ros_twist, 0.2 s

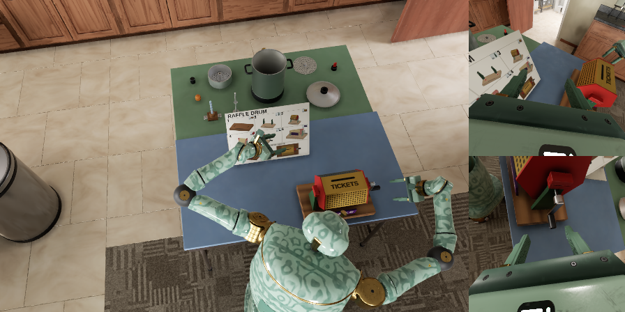R 640 -188 170, -6 64 -76, 68 59 44, 70. L 501 350 323, 81 -41 -42, -46 -89 -1, 76. Base. Camera -304 5 1758, 39 29 -87, 53 -84 -4

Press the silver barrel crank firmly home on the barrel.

right_twist: {linear: {x: -0.057, y: -0.082, z: 0.099}, angular: {x: 0.00, y: 0.00, z: 0.00}}
right_gripper: {position: 0.070}
left_twist: {linear: {x: 0.000, y: 0.000, z: 0.000}, angular: {x: 0.00, y: 0.00, z: 0.00}}
left_gripper: {position: 0.076}
cmd_vel: {linear: {x: 0.000, y: 0.000}, angular: {z: 0.00}}
